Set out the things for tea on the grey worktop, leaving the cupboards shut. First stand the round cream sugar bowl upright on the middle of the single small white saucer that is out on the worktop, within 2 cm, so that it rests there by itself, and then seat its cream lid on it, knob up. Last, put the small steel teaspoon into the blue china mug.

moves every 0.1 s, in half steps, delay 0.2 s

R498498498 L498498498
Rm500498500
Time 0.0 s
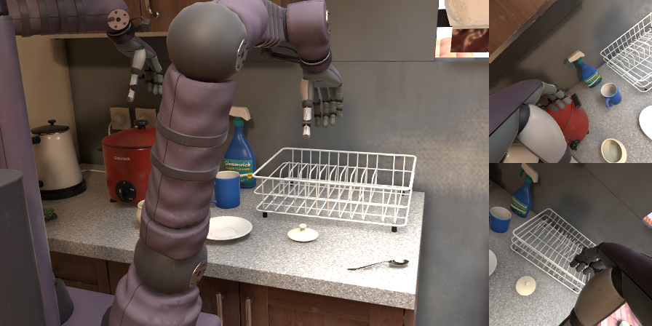C516 R535558515500600500536500593114t515476637i521609641m504609641r487610636l472611618e487507408 L436543562500600500464500407114t515524637i521391641m504391641r487390636l472389618e354505480

Ri498500500m500476498r500488501l500497502
Ri496500500m501444479r501451491l498472508
Ri495500500m502435453r502430464l501433494
Ri496500500m502458448r503444438l505426459
Rm502485465r502475453l506459441
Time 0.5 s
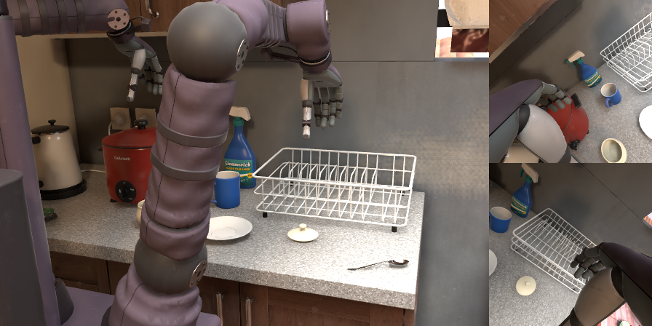C516 R535558515500600500536500593096t515476637i518609641m505563627r488572631l470590625e487507408 L436543562500600500464500407114t515524637i521391641m504391641r487390636l472389618e354505480

Rl504491458
Rm500499495r501499492l501503483
Rr500500494l501501494
hold
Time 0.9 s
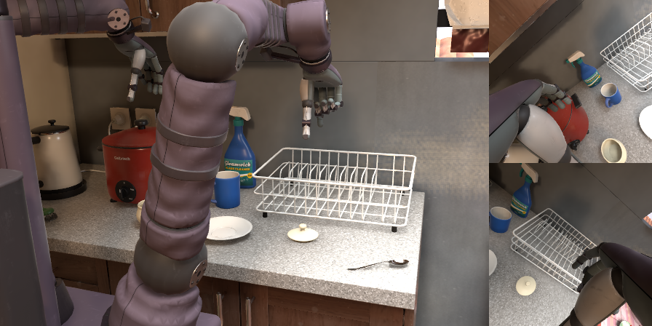C516 R535558515500600500536500593082t515475637i515609641m507536581r491532576l477531567e487507408 L436543562500600500464500407114t515524637i521391641m504391641r487390636l472389618e354505480

Li501500500r500512501l500503502
Li502500500m501500500r501549491l498528508
Li502500500m502500500r502570464l501567494
Lr503556438l505574459
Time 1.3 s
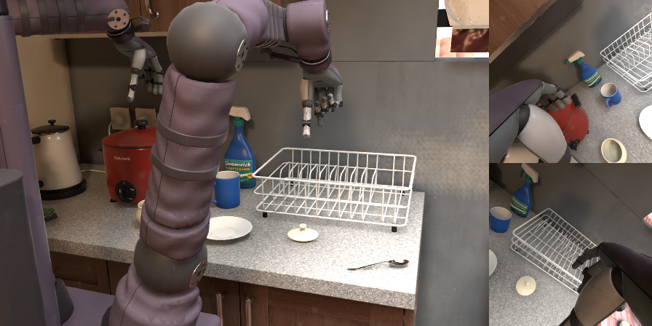C516 R535558515500600500536500593082t515475637i515609641m506535580r491532570l478532563e487507408 L436543562500600500464500407114t515524637i522391641m504391641r488400637l472392620e354505480

Li501500500r502525453l506541441
Ll504509458
Lr501501492l501497483
Lt500499500i500501500m500501500r500500494l501499494
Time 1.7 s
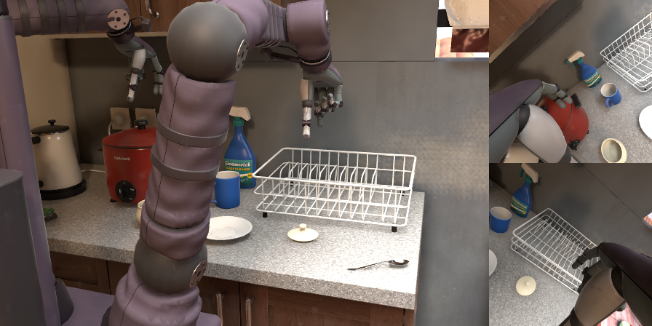C516 R535558515500600500536500593082t515475637i515609641m506535580r491532570l478532563e487507408 L436543562500600500464500407114t515525637i524391641m506391641r491468577l476470573e354505480

L498516500500498500500t500497501m500502500
L496542502500496500500t500488504i500507501m500508500r500500497l500500497
L494576506500492500500t500497501i500503500m500503500r500499500l500500499
L492606510500486500500t500501500
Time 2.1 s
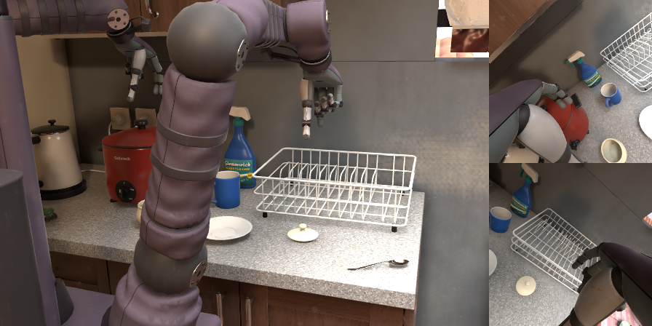C516 R535558515500600500536500593082t515475637i515609641m506535580r491532570l478532563e487507408 L436544562500600500465500406114t515523638i524392641m506392640r491468570l478468563e354505480

L490624514500480500500r500500501
L488634518500476500500
L488636516500476500500
L490636514500478500500
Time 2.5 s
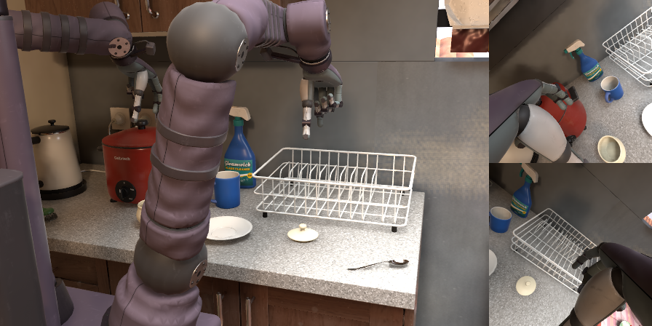C516 R535558515500600500536500593082t515475637i515609641m506535580r491532570l478532563e487507408 L435561564500600500473500404111t515521639i524395641m506395640r491468570l478468562e354505480

L492636510502484498500
L494636508502488498500
L494636506502492498500
L494636504500492500500
